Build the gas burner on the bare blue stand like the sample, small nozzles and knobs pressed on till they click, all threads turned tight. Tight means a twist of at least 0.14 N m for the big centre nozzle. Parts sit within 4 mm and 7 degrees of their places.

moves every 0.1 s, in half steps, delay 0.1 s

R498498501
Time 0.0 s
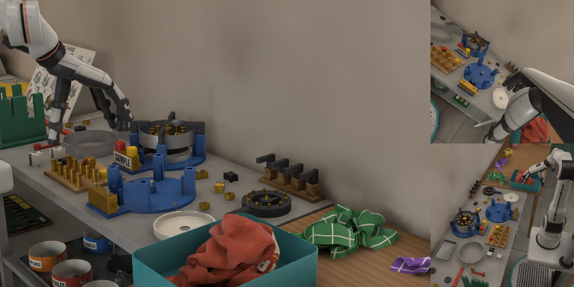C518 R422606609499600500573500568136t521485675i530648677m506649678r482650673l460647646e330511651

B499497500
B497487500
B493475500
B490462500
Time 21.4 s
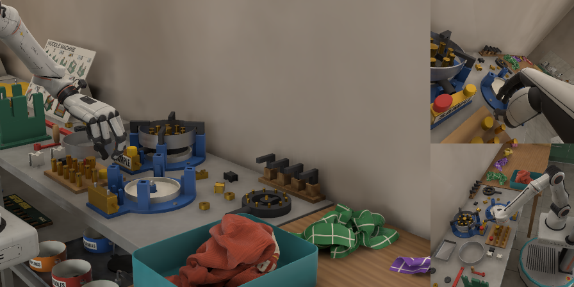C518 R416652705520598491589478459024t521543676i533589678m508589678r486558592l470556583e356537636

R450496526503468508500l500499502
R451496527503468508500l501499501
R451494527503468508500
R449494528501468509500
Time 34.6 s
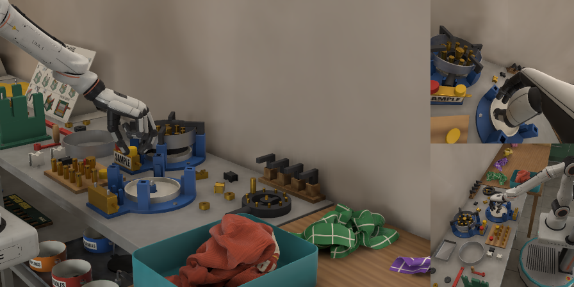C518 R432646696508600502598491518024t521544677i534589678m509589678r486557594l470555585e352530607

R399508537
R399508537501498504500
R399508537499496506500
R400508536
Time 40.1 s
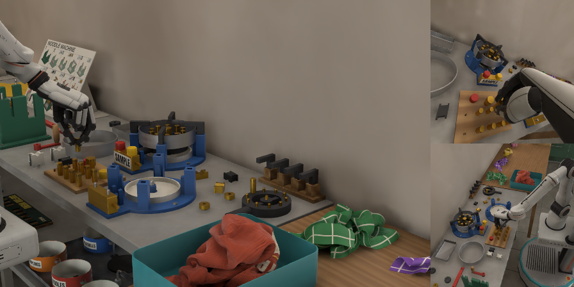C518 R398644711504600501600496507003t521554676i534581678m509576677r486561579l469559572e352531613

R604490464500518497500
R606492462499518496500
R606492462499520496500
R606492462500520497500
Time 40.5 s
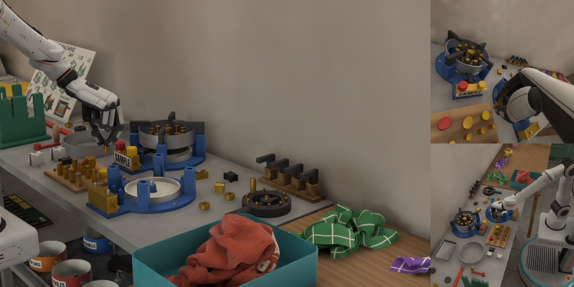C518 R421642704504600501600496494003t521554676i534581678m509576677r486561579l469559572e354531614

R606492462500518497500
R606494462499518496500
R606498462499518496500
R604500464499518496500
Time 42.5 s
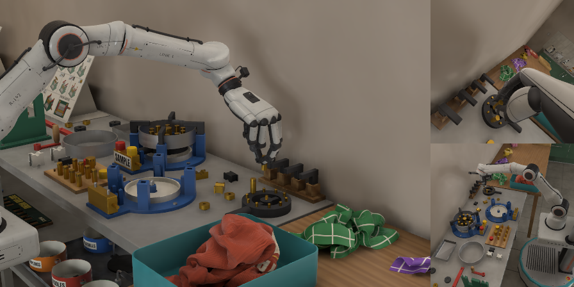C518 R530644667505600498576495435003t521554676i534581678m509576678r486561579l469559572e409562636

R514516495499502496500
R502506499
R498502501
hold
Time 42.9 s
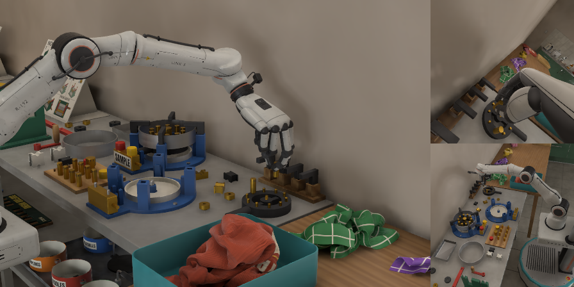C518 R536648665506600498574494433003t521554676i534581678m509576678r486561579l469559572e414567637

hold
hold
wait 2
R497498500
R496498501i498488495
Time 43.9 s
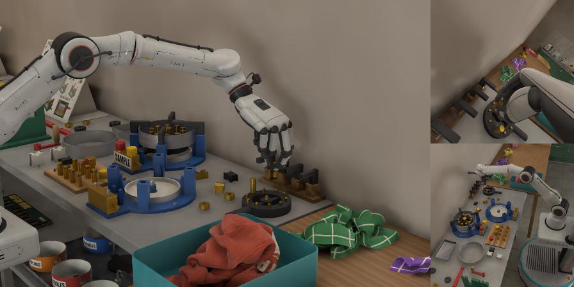C518 R535648666507600498574494433003t521554676i534580678m509576678r486561579l469559572e413567637

R494530499497500492500
R494542502
R497540500
R499538498
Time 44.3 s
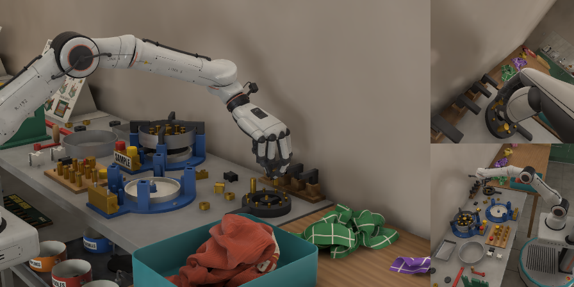C518 R535657666510599496574490433003t521554676i535580678m509576678r486561579l469559572e413567638

R498530501
R496518501
hold
R497504500
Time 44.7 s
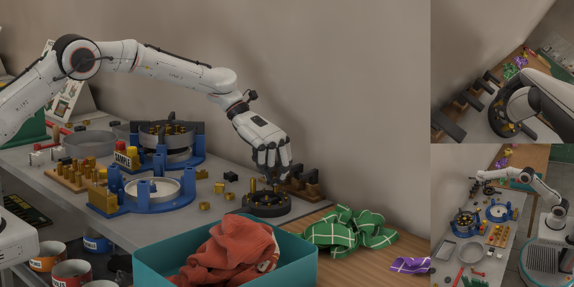C518 R535659666511599497574490433003t521554676i534580678m509576677r486561579l469559572e414568638

R499498498
R498498497
hold
hold
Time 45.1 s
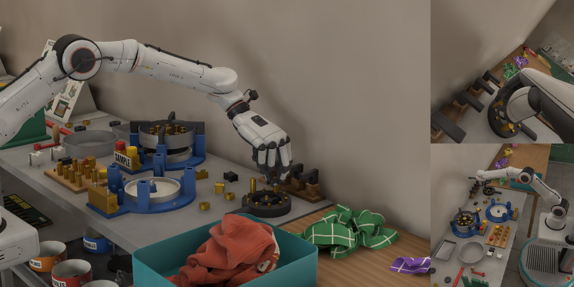C518 R535659666510599496574490433003t521554676i535580678m509576678r486561579l469559572e414568638

hold
Rt501508498i498494498m500498499
Rt499500500i500499500m500499500
Rt500499500i500501500m500501500
Rt500499500i500502500m500502500
Rt500498500i500502500m500503500
Rt500497500i500502500m500504500
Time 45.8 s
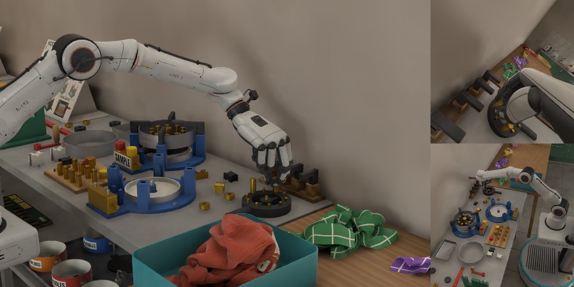C518 R535659666510599496574490433007t521552677i535583678m509577678r486561579l469559572e414568638

Rt500494500i499506500m500511500r500497504l501498504
Rt501496500m500509500r500496505l500498504
Ri499503500m500505500r500499507l501496505
Ri500499500r500499505l501498507
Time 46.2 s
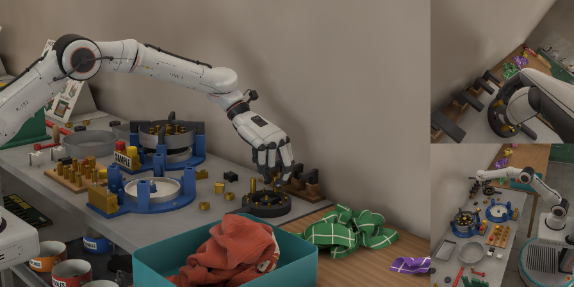C518 R535659666510599497574490433020t521547676i534589678m509588678r486558585l469556577e414568638

R500482500t500499500i500498500
R497458500r500500503l500501504
R482442503500504500500t500497500i500502500m500502500r500500503l501500502
R454440508500510500500t500498500i500502500r500500503l501500502
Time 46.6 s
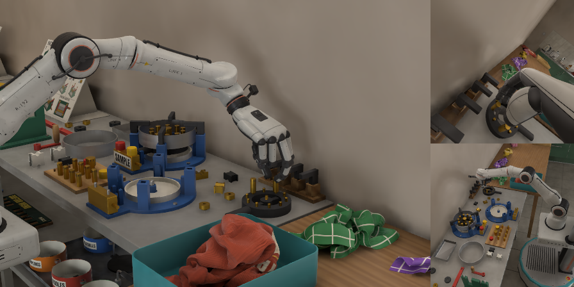C518 R534652666510599497573490432021t521545676i534588678m509588678r486558590l470555583e412566637

R424458514498514501500m500501500r500500503
R401478519500518503500r500500503
R392496517500522503500
R389500519500522503500
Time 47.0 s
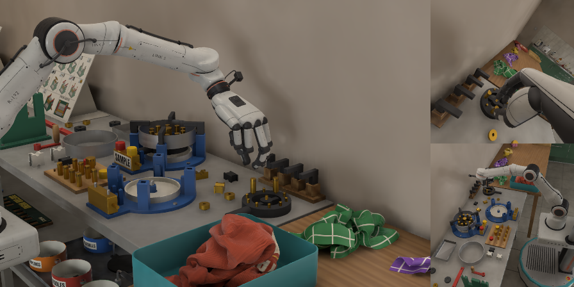C518 R515646669510599496563490423023t521544676i534589678m509589678r486557594l470555584e402556638

R389500519499522506500
R389500519499522506500
R389500519501522504500
R391500518501522504500
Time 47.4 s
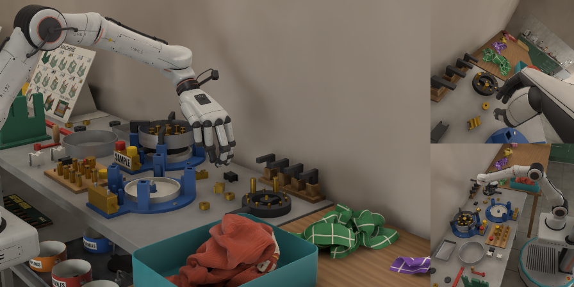C518 R491646673508600495550491414023t521544676i534589678m509589678r486557594l470555584e392549639

R388500518499522506500
R391500518499522506500
R391500518501522504500
R389500519501522504500
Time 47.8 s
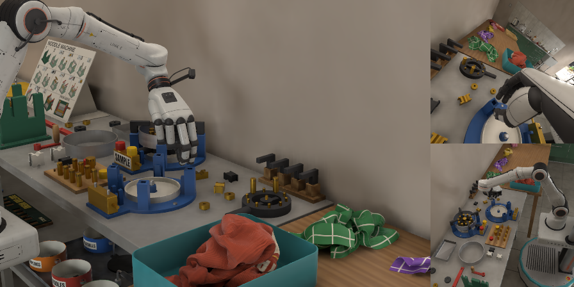C518 R468646677506600494535492407023t521544676i534589678m509589678r486557594l470555584e383545639

R388500518501522504500
R388500518502522506500
R389498517502522506500
R391500518499522506500
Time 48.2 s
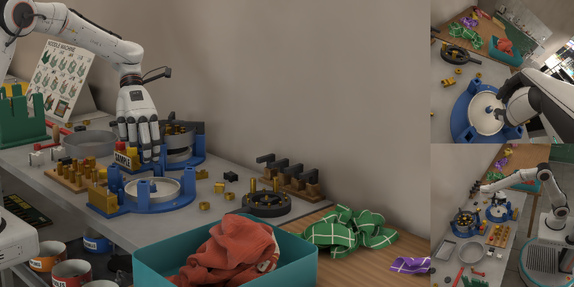C518 R444646681504600494520494402023t521544676i534589678m509589678r486557594l470555584e375542639

R389500519501522504500
R388500518501522504500
R389500517501522504500
R392504517501522504500
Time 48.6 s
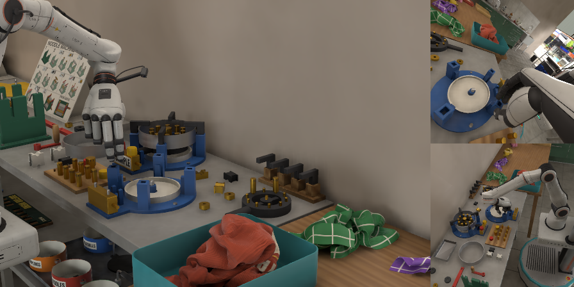C518 R420646686503600494504494400023t521544676i534589678m509589678r486557594l470555584e369540639

R392512517502522506500
R394522516502522506500
R416530513502518503500
R450532506502510503500
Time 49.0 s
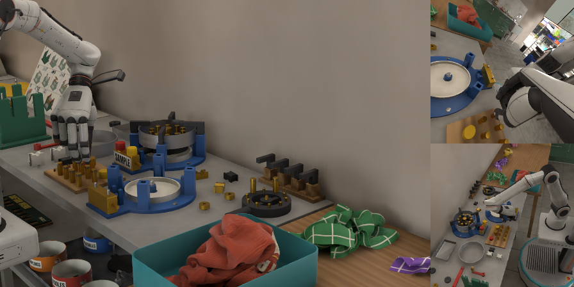C518 R399650689501600494489495401023t521544676i534589678m509589678r486557594l470555584e364540640

R477526502501504504500
R493514500
R499506498
hold
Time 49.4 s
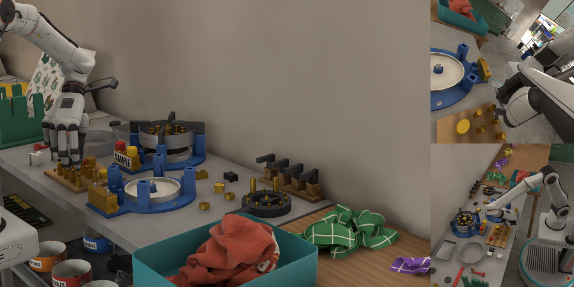C518 R396654690500600494488494401023t521544676i534589678m509589678r486557594l470555584e364541642

hold
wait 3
R502500496
hold
hold
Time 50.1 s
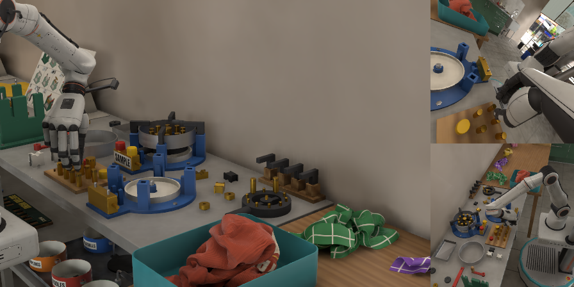C518 R396654690499600495488495401023t521544676i534589678m509589678r486557594l470555584e365541642

hold
R505516497
R508534497
R506540498
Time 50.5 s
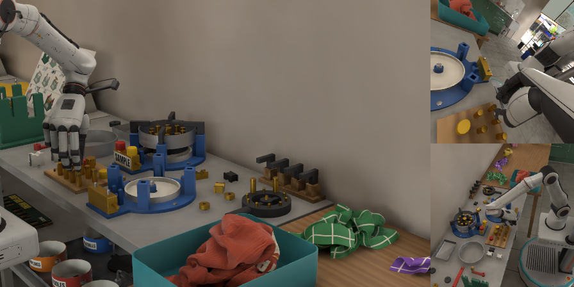C518 R397657689499600495488495401023t521544676i534589678m509589678r486557594l470555584e366542644

R503534498
R500520497
hold
hold
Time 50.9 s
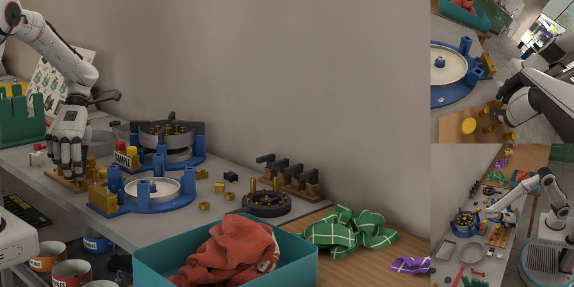C518 R397663689499600494488494401023t521544676i534589678m509589678r486557594l470555584e366543646

Rt500502500i500496500m500497500
Rt500504500i500494500m500495500
Rt500504500i500494500m500495500
Rt500504500i500494500m500495500
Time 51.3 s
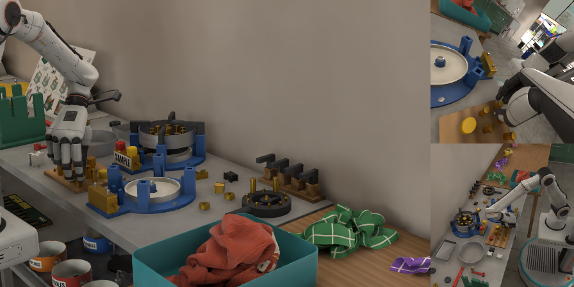C518 R397663689499600495488495401016t521547676i534584678m509585678r486557594l470555584e366543646

Rt500504500i500494500m500495500
Rt500504500i500494499m500495500
Rt500504500i500493499m500495500
Rt500503499i499497499m500499499
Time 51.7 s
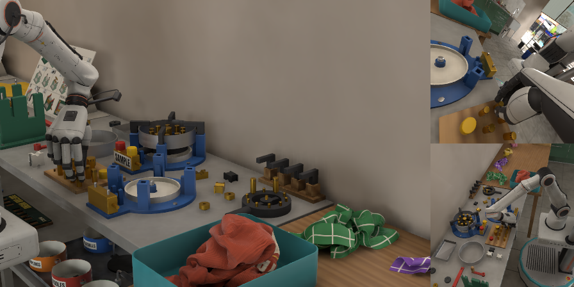C518 R397663689499600495488495401007t521550677i534578678m509580678r486557594l470555584e366543646

Rt501510497i498496499m499497498r500500497l500501498
Rt502516494i498494497m499494496r500500496l501500496
Rt502517494i498492497m499492496r500500496l501501496
Rt502516495i498491497r500500496l501501496
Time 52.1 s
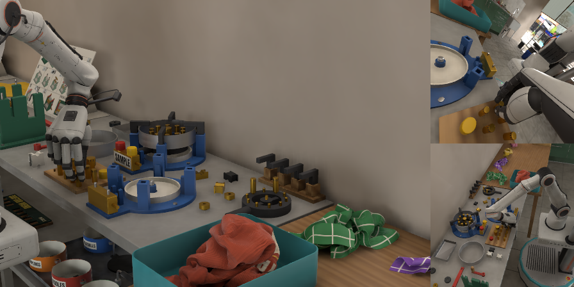C518 R397663689499600495488495401004t521553676i534578678m509579677r486557591l470556581e366543646

Rm500492497r500500496l501501496
Ri498490496r500501496l500501497
Rr499501496l500501497
R500494497r499501496l500501497
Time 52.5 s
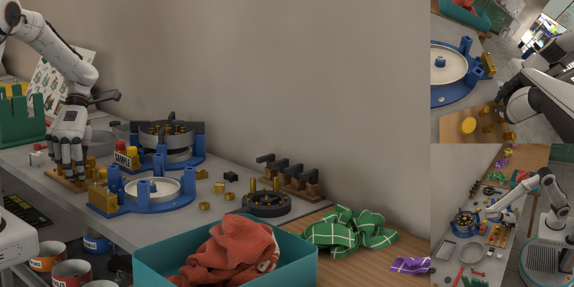C518 R397663689499600495488495401003t521553676i534577678m509578677r486558585l470557577e366543646

R500472497
R503446498r500501497l500501497
R509422496
R520412491500496500500r500502498
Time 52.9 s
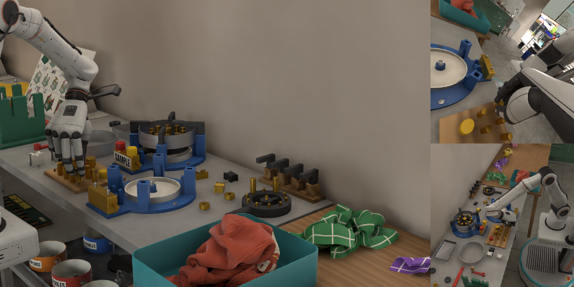C518 R398655689499600495488495401003t522553676i535577678m509578677r486559581l469559573e365540641

R552426483500488500500
R582450474499482498500
R601474470497480500500r499502499
R606488470497478500500
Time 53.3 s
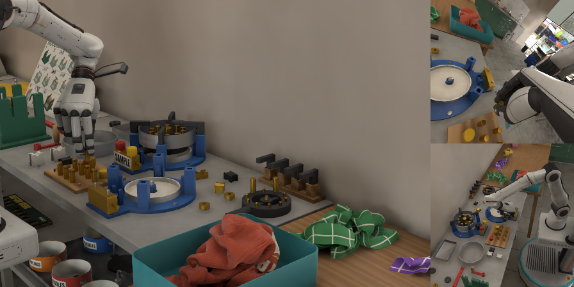C518 R408642687499600496496496400003t522553676i535577678m509578677r486560580l469559572e365538636

R609496467499478498500
R606498467499478498500
R606500467498478497500
R607500468499476496500
